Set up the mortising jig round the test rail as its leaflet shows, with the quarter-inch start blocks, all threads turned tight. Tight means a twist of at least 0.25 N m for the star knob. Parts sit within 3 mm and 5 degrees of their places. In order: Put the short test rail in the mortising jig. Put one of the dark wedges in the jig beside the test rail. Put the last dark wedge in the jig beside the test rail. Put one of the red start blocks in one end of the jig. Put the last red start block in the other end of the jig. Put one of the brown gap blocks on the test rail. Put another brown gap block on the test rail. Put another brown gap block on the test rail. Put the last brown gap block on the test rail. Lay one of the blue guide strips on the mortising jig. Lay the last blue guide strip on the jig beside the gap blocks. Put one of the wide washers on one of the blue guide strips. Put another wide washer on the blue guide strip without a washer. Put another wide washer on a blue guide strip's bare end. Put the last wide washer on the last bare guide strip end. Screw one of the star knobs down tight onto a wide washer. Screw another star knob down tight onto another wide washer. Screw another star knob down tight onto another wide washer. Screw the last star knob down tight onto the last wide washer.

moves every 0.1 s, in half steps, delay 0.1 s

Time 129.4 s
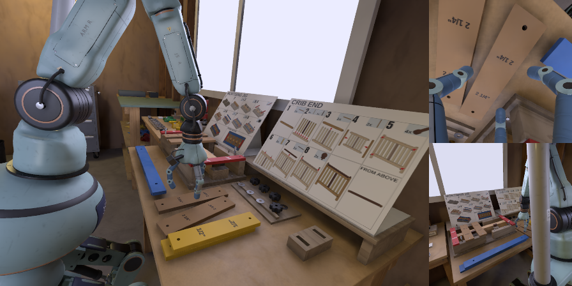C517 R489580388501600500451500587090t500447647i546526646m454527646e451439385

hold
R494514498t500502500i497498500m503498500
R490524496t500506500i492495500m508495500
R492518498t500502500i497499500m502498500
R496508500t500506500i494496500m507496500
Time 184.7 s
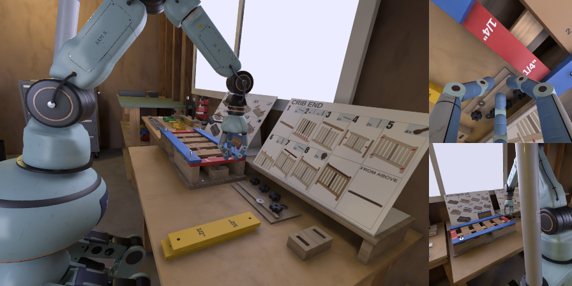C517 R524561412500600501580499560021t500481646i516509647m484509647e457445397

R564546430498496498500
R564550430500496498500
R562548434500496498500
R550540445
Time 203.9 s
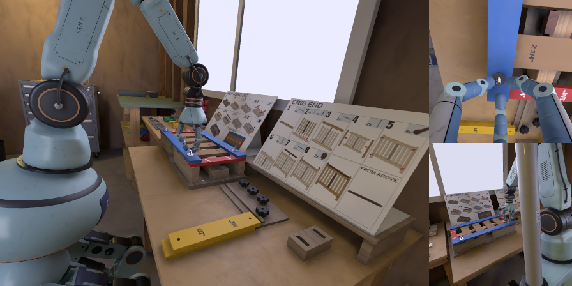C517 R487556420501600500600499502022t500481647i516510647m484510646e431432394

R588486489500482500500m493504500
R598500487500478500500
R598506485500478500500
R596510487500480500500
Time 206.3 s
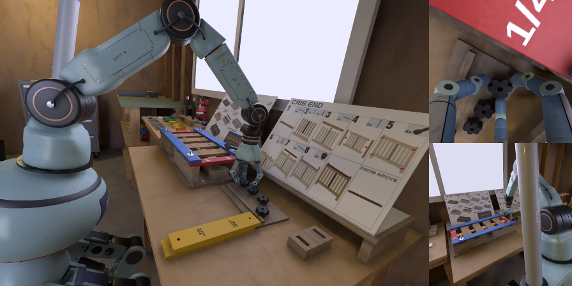C517 R538584412500600500592500540039t500472647i524514647m476514646e475462400

Rt500506500i495497500m505497500
Rt500512500i490494500m510494500
Rt500506500i495497500m505497500
Rt500503498i495497498m504497498
Rt500506496i491495495m508495495
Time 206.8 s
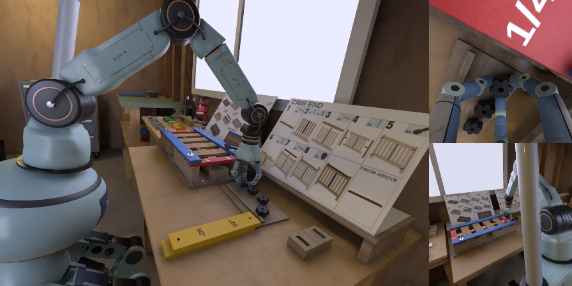C517 R538584412501600500592499540029t500478648i520511648m480512647e475462400

Rt500508496i489494494m510494495
R500496500i490494495
R500476500
R500452500
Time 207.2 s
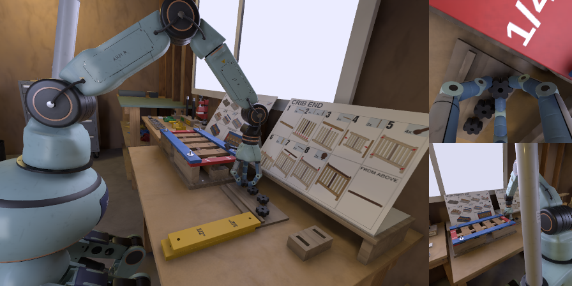C517 R538584412501600500592500540027t500478646i519511646m481511646e475462400

R500440500
R500436500
R500436500
R500434502
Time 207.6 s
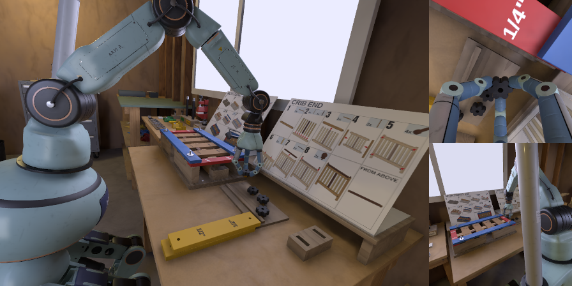C517 R538571412501600500592499540027t500478646i519511646m481511646e470456399

R498438510500496500500
R495446524500488500500
R489460544500478502500
R484472562500470502500
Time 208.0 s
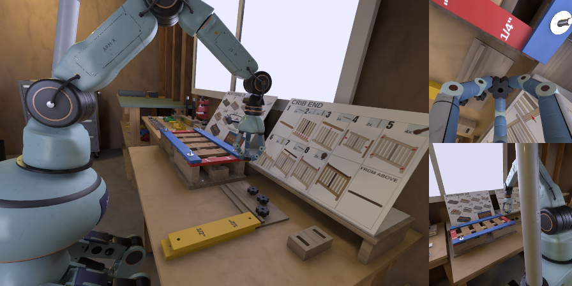C517 R537558415501600500590499544027t500478646i519511646m481511646e464451398

R482476571500466500500
R480476575500466500500
R480482575500464500500
R482492571502466500500
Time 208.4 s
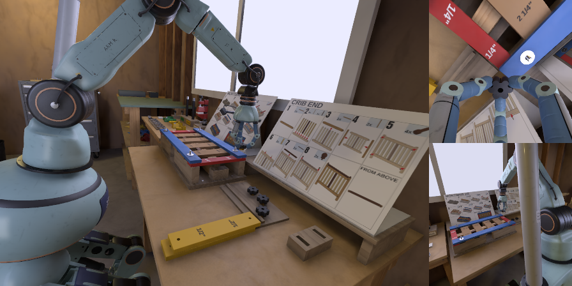C517 R533552430501600500576500564027t500478646i519511646m481511646e460450403

R486508554502474500500
R491518536500482500500i491493496m510496496
R495514518
hold
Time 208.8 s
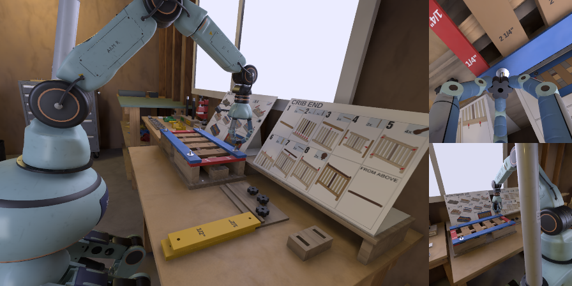C517 R530553442501600500561500579027t500478646i519511646m481511646e460451408

R500500500502500500500
hold
hold
R498506498
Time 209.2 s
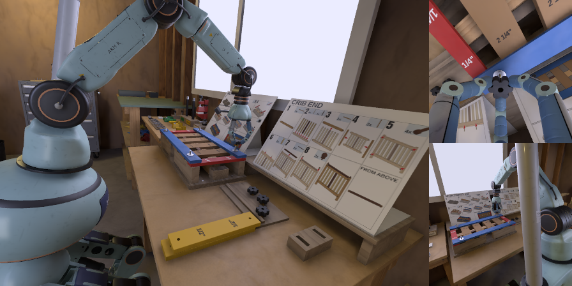C517 R530553443501600501561499579027t500478646i519510646m481511646e460451408

R498514498
R500520498
R500522500500508502500
R500514500500546502500
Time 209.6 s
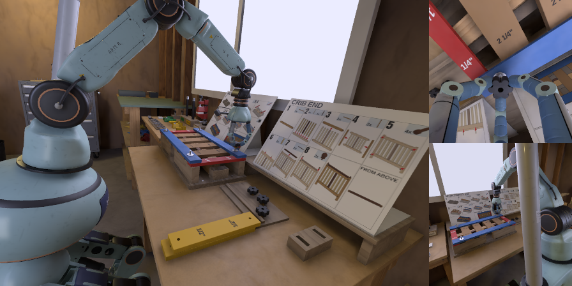C517 R530556443501600501561499579027t500478646i519510646m481511646e461452409

R500506500500586500500i490494495m508495496
R500502500500602500500
R500502500500600500500
R500502500500560500500
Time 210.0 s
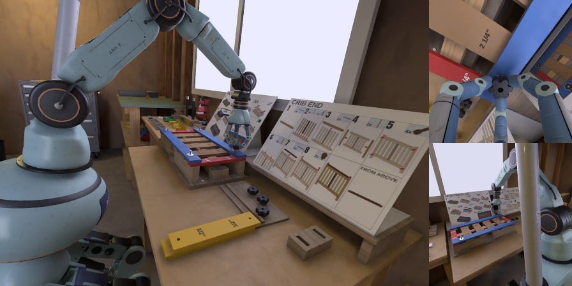C517 R530558443500600501593499536027t500478646i519510646m482511646e462453409

R500502500500520500500
hold
hold
R498502502t500506498i492496497m506496498
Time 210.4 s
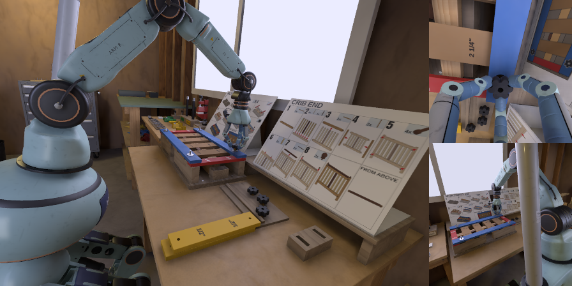C517 R530558443500600501600500510027t500478646i519510646m482511646e462453409

R496502506t500502499i497499499m502498499
R496502508t500499500i501500500m499500500
R496504510t500496500i504501500m498501500
R494504510t500494500i506501500m497502500
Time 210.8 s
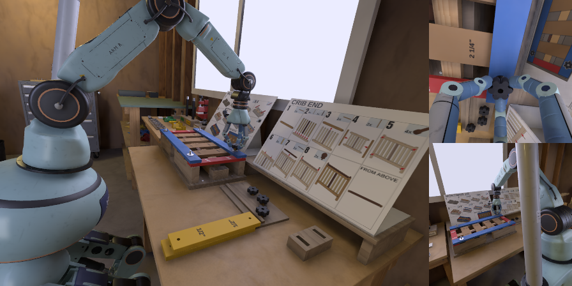C517 R529558443500600501600499510030t500477646i519511646m479512646e462453409

R494502508t500490500i509505500m494505500
R494502508500500500500m494504499
R492502506500498500500m495504499
R482502499500492500500
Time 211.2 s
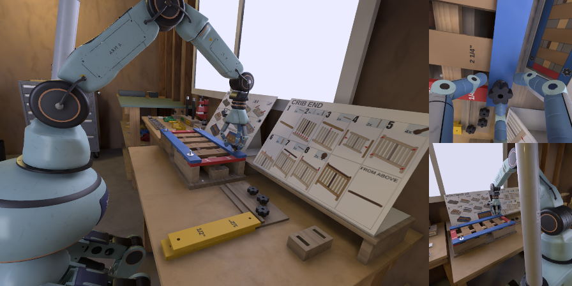C517 R528558445501600501600499510049t500468646i528515646m470517646e461452410

R472502495500486500500m499501500
R466500499500482500500m500498500
R464500509500482500500m501495500
R469500519500482500500m504494500
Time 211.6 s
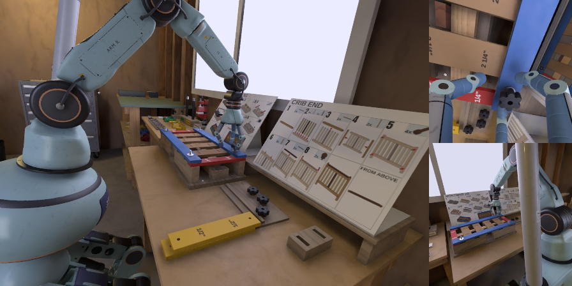C517 R522558445501600501598499521056t500467646i529516646m465522647e458450409

R475500525500480502500m508493499
R489500532500480502500m511495499
R505500536500482500500m513496499
R521502529500480500500m514503499
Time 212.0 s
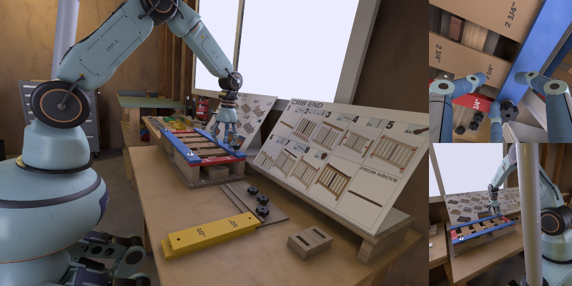C517 R518558450500600500594500533053t500467646i529516646m464509646e456449410

R536502517502480500500m510508500
R538504499502480500500m505512501
R535504483500480500500m497510502
R525504473500480500500m493510503
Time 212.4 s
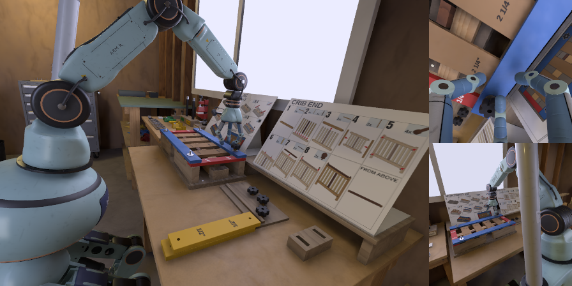C517 R524558452501600500588499547042t500467646i529516646m482512644e459452413

R519504469502482500500m490507503
R507502464500482500500m489507503
R497500462500482500500m489502502
R485500466500482500500m490498502
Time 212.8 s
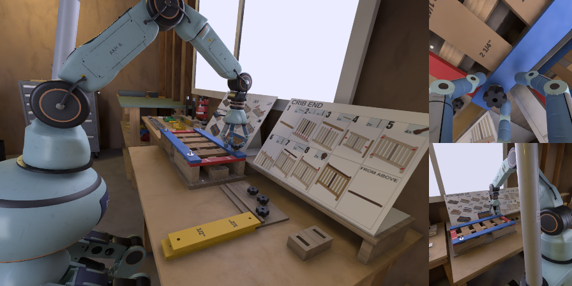C517 R527559445501600501581499559051t500467646i529516646m476525646e461452410

R477500471500482500500m492495501
R469500481500482502500m495493500
R466500491498482502500m500491500
R466502503498482500500m504491499
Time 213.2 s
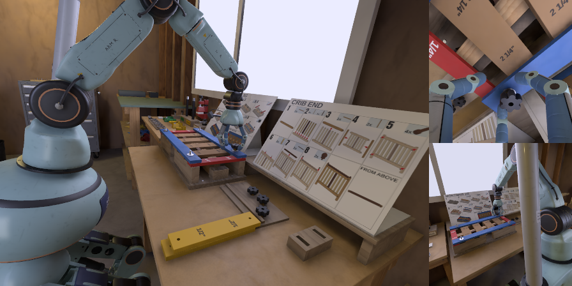C517 R521559440500600501572499570058t500467646i529516646m462524648e457448407

R468500515500482500500m508491499
R477500527500482500500m511494498
R493500534500482500500m513498498
R513500532500480502500m513503499
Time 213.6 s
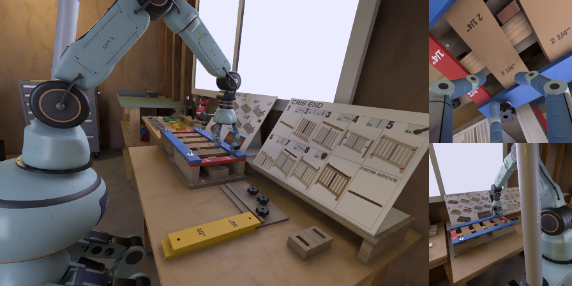C517 R516559444501600500562499578052t500467646i529516646m465508646e454446408

R527502525500478502500m508507500
R536504511500480500500m503509501
R538504499500482500500m496509502
R536504487502482500500m492509503
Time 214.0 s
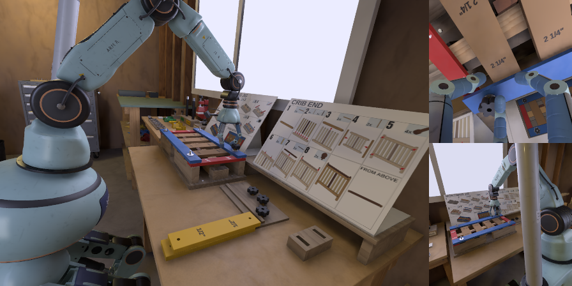C517 R521558448501600500550500587043t500467646i529516646m481512644e457449410

R529504477502480500500m489507503
R521502469500480500500m490505503
R511500464500482500500m491503502
R499500462500484500500m493499501
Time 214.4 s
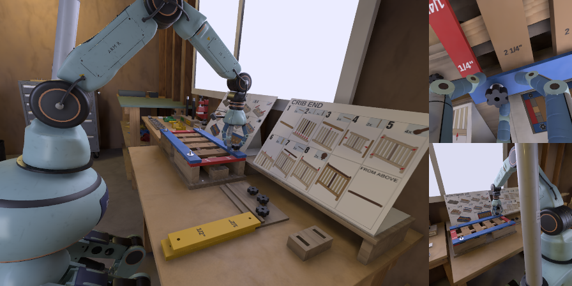C517 R526559442500600501535499594053t500467646i529516646m472525647e460451408

R489500464498484500500m496497501
R479500471498482500500m499493500
R473500479500482500500m503491499
R466502489500482502500m507488498
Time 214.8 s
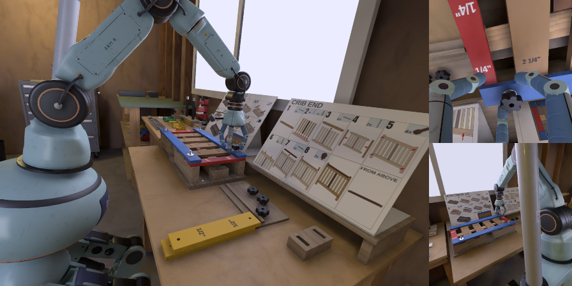C517 R523559436501600501524499597059t500467646i529516646m461525648e458448406

R464500501498482502500m511489498
R469500517498482500500m512493498
R483500530500480500500m512495498
R501500534500480500500m509501499
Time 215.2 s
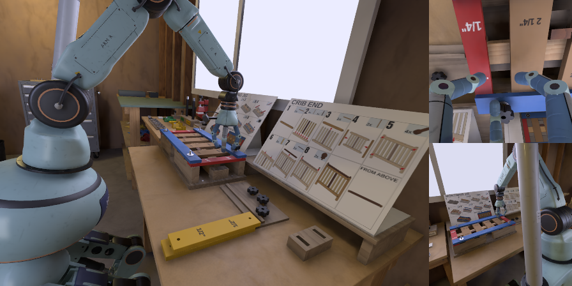C517 R517559437501600500511500599050t500467646i529516646m468507646e454445405

R519502533500480500500m504505500
R529502525500480502500m500508502
R536504515500482502500m493511504
R540504503500482500500m489513505
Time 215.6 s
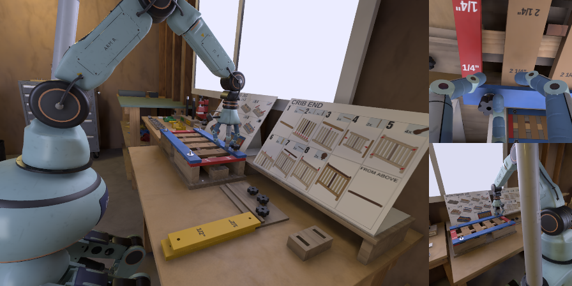C517 R520558442500600500496500600040t500467646i529516646m484508642e456448408

R538504491500480500500m484512506
R535504479500482500500m482510505
R527504469500482500500m486504503
R515502466500482500500m490500501
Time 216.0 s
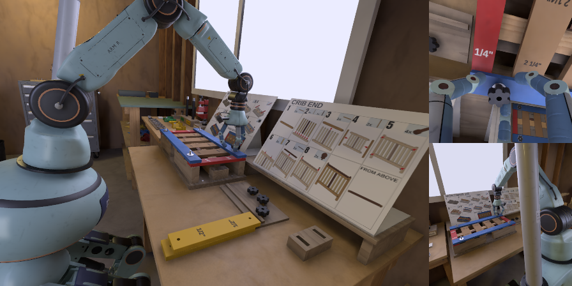C517 R527559440500600500482500598053t500467646i529516646m472526647e460451408

R503500464500482500500m494496500
R493500466500484500500m499493500
R485500470500484500500m503491499
R473500477500482500500m508487499
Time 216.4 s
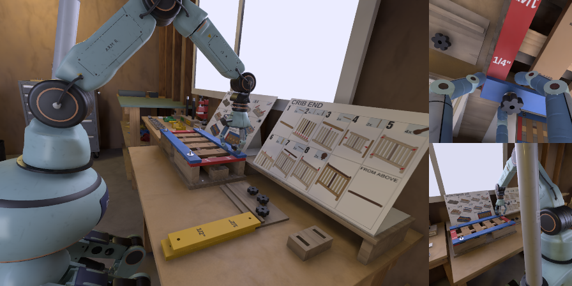C517 R527559433500600501469499595061t500467646i529516646m459526648e460450405

R464500489498480500500m512488498
R464500507498480500500m516490497
R473500525500480500500m516499498
R489502534500480502500m512505499
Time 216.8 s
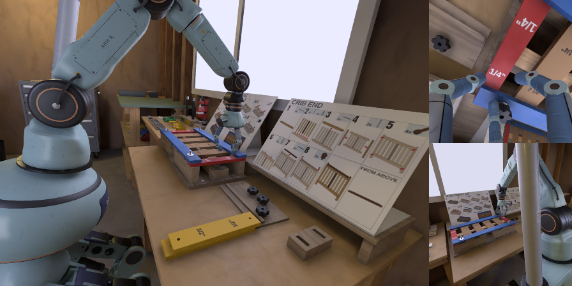C517 R521559431501600500456500590050t500467646i529516646m468505645e456446404

R505502536500480502500m506510501
R517504535500480500500m500511502
R525504527500482500500m493511504
R534504517500482500500m488510505
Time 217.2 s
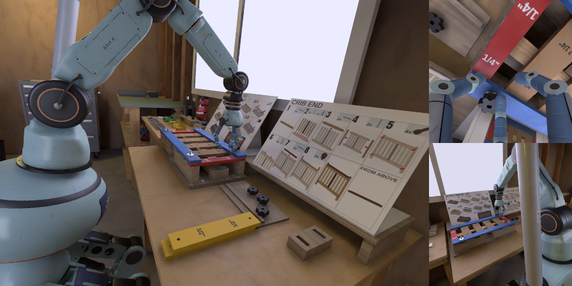C517 R523559438501600501444500583041t500467646i529516646m484512642e457448406

R538504509500482500500m486508505
R538502495500482500500m485502503
R535502483500482500500m488497502
R527502475500482498500m491494501
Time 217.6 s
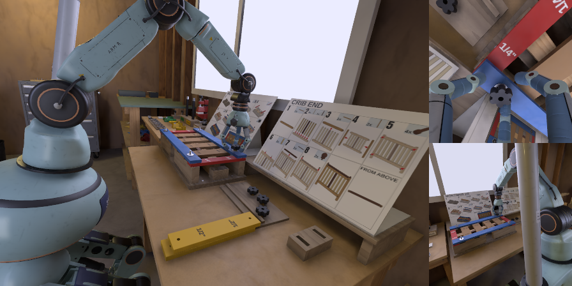C517 R530559439500600501432499574054t500467646i529516646m471526647e461452408

R519502471498482498500m496492500
R509500466498484500500m501492499
R497500464500482500500m505491499
R485500470500482500500m509492498
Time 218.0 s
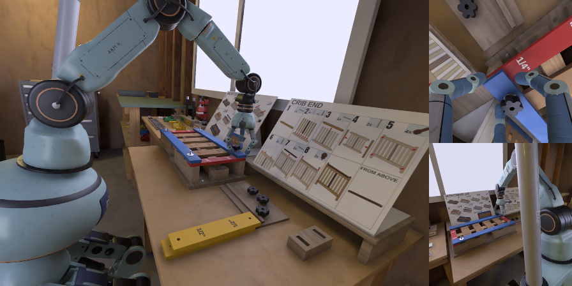C517 R533559432500600500423500564058t500467646i529516646m460520648e463453405

R473500479500482500500m512494498
R466500497500482500500m514499498
R466502513498482500500m515505499
R474502513498488502500m512510500
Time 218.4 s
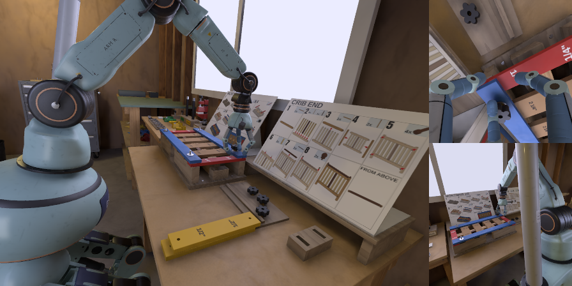C517 R528559429501600501416501554050t500467646i529516646m467502644e460449403

Rm508516502
Rm503521504
Rm497515503
R500502506500496500500m494508502
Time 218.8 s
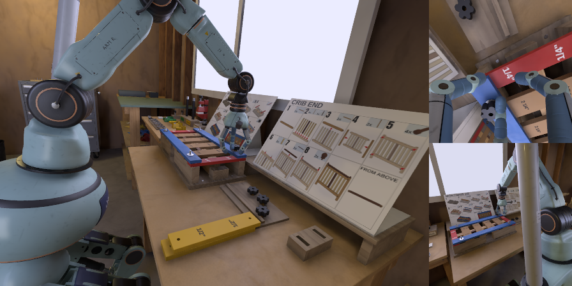C517 R526559430500600500414500551045t500467646i529516646m479515645e459448404

R499502518500490500500m493505502
R501500530500486500500m492502502
R507500534500482500500m491500502
R515502530500482500500
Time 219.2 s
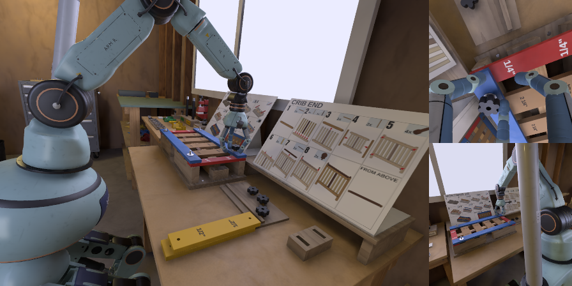C517 R526559435500600500410500543051t500467646i529516646m474522647e459449405

R523502525500482500500
R531500521500482500500
R536500509500484498500m494493500
R532500501500484498500m498493499
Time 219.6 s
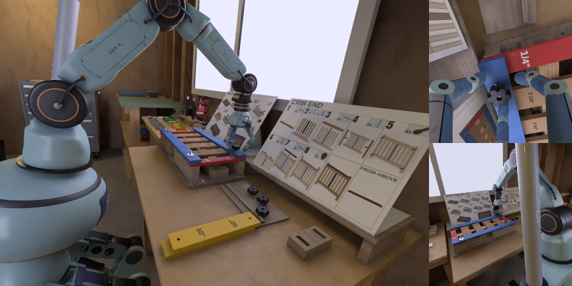C517 R531560439500600500405500530053t500467646i529516646m469522648e462453408

R504498510m502493499
R475500523500498500500m505492499
R473500519m505496499
Rm503499500
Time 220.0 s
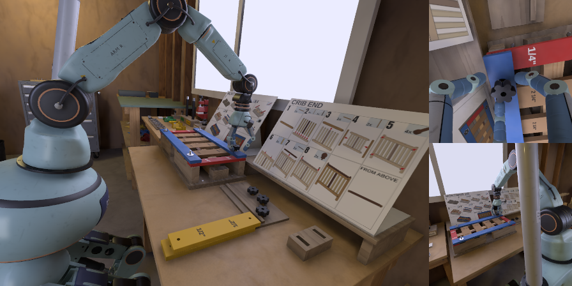C517 R530560443501600500403501524050t500467646i529516646m470515647e463454409

Rm501501500
Rt500505500i495498500m505498500
Rt500511500i490495500m511495500
Rt500511500i490495500
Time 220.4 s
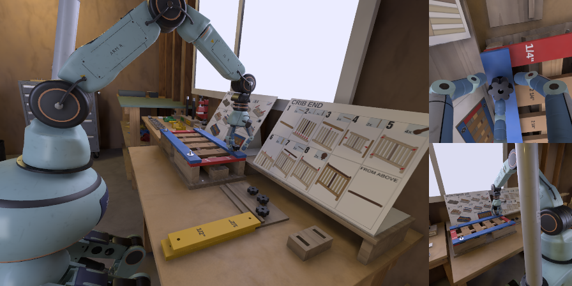C517 R530560443500600500403500525045t500470646i527515646m473515647e462453409

Rt500511500i490494500m511494500
Rt500500499i499499500m502499499
Rt500504497i494496496m507495495
Rt500509495i487493493m513492492
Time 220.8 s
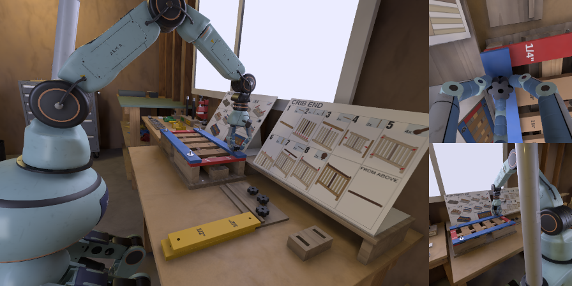C517 R530559443500600500403500524031t500476647i520512647m480512647e462453409

Rt500508497i490495495m511493495
R500498500500506500500t500508497i489495495m511493495
R500498500500544500500t500509497i487494494m512492494
R500500500500586500500t500511496i486494493m514490493
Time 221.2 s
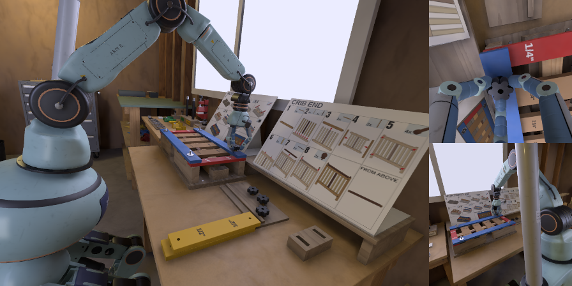C517 R530560443500600500405500531028t500478646i520510646m482512646e462453409

R500500500500604500500i484495493m513489493
R500500498500608500500m511488493
R498500498500608500500i482497492m510487493
R498500500500610500500m509485493
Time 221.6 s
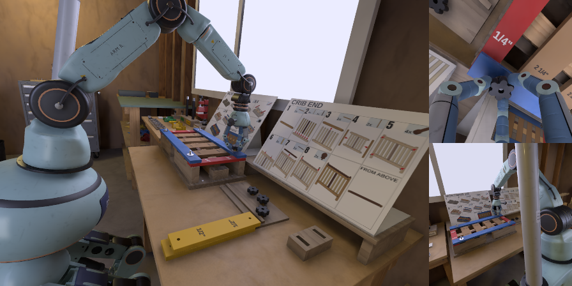C517 R530560443500600500453500588029t500477646i522508646m484514646e463454409

R498500500500608500500i480499492m508484493
R496500500500612500500i479501492m507482493
R496500500502612500500i477505493m505479493
R502498500502604500500t500512494i479509494m505474492
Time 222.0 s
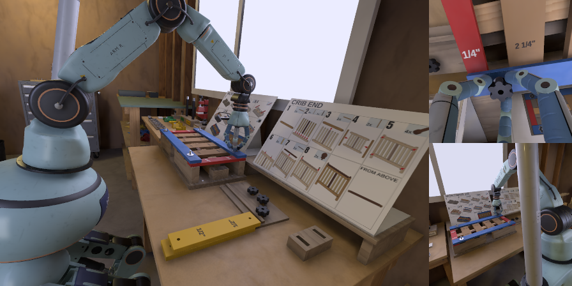C517 R529560443500600500532500595030t500477646i522501644m486520645e463454409

R506498498500566500500i482513495
R506498498500526500500t501509496i482514496
Rt501510496i481515496
Rt501510496
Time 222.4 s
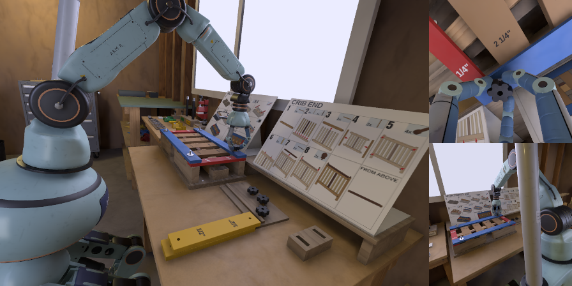C517 R529560443500600500565500576030t500478645i522499644m488523645e462453409

Rt501508497i485508497m504479495
R504498498t500503499i496501499m502495499
Rt500499500i501501500m499501500
Rt500497500i502503500m496501500
Rt500496500i502504500m494501501
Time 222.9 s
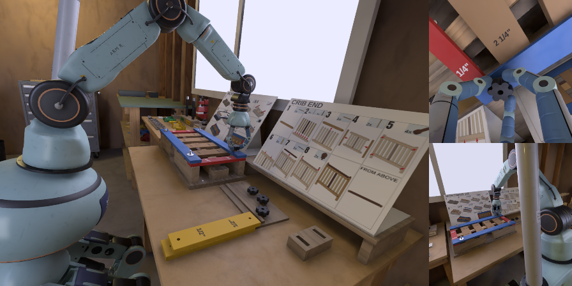C517 R530560443500600500566500575033t500477646i525498644m489524644e463453409

hold
Rt500499500
Ri500502500
R500496500
R500476498i499501500
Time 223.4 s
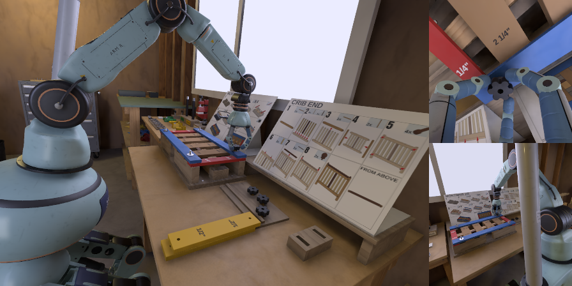C517 R530560443500600500566499575039t500474646i527501644m484525645e463453409

R502458490500502500500t500501500i498499500m501500500
R511462460500508500500i499502500m499498500
R522476433500514500500t500499501i499506502m495494501
R529494415500516500500t500498501i499509502m494493501
